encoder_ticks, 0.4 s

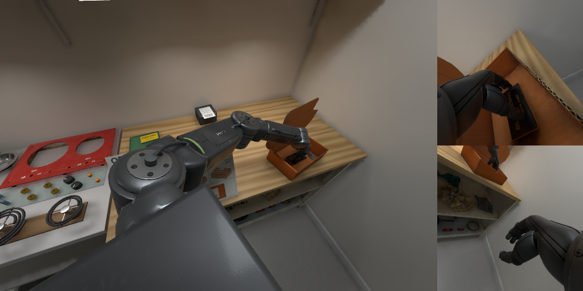R joints -16 48 -9 126 33 -45 11, 415 -235 917, 19 8 -98, 90 40 21, 26, tips 13 20 104, 17 59 105, 4 58 105, -10 59 102, -23 61 92. L joints 71 23 -97 47 62 -34 39, 705 202 898, 2 0 -100, -100 4 -2, 58, tips 13 -10 107, 17 -76 107, 3 -86 105, -10 -86 103, -24 -86 87. Torso joints 823. Base. Head 55 48. Camera 99 64 1492, 38 55 -74, 82 -57 0
1861,2595,1944,3480,2423,1537,2173,26,13,20,104,17,59,105,4,58,105,-10,59,102,-23,61,92,2861,2315,940,2580,2757,1660,2492,58,13,-10,107,17,-76,107,3,-86,105,-10,-86,103,-24,-86,87,823,0,0,2048,2673,2593

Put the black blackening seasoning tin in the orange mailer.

1871,2594,1939,3477,2426,1531,2172,26,13,20,104,18,59,105,4,58,106,-10,59,102,-23,61,92,2851,2293,941,2534,2783,1678,2461,50,13,-16,106,17,-72,107,3,-77,105,-10,-83,102,-24,-84,88,822,0,0,2048,2671,2594
